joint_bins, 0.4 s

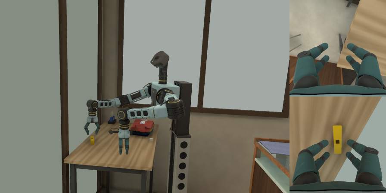R joints 63 8 -59 57 53 -95 35, 572 -72 885, 0 0 -100, 100 8 0, 44, tips 18 -30 131, 19 30 131, -19 30 131, -19 -30 131. L joints 103 90 -117 126 -99 78 -54, 358 358 917, 1 0 -100, 0 -100 0, 45, tips 18 30 131, 19 -31 131, -19 -31 131, -19 31 131. Torso joints 721. Base. Camera 448 1626 1450, -16 -97 -16, -99 15 4

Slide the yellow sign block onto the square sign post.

126 127 127 125 127 132 127 91 128 129 128 128 128 128 128 128 128 128 128 128 128 128 128 128 128 128 128 102 128 128 128 128 128 128 128 128 128 128 128 128 128 128 128 128
